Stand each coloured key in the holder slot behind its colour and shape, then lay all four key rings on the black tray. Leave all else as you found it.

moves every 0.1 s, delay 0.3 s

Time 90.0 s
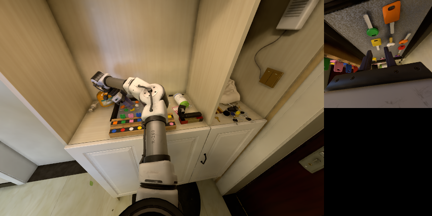C538 R456607393557581510483500599034e497555335 E488538

R500510500500501500500e497497499
R500507500
R500505500
hold
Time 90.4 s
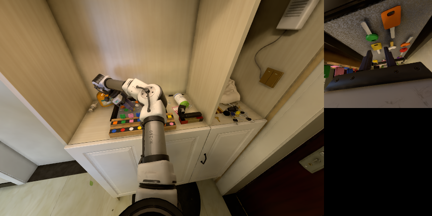C538 R456611393558581508488500599034e495555335 E488538

hold
R500500500500500500466
hold
hold
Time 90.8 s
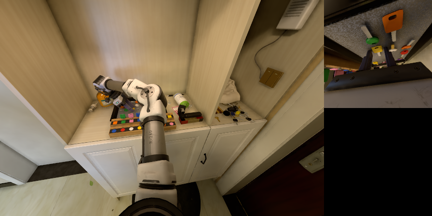C538 R456612393558581507487500599034e495556335 E488538

hold
hold
hold
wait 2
R500497500
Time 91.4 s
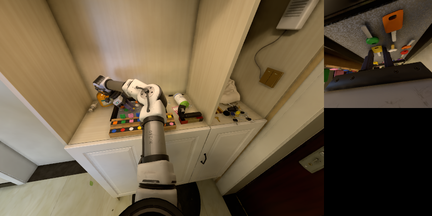C538 R456612393558581507487500599026e495556335 E488538

R500495500
R500493500502502503500
R501493499504504505500
R504492498506507508500
R508492497508509511500
R512492497510510513500
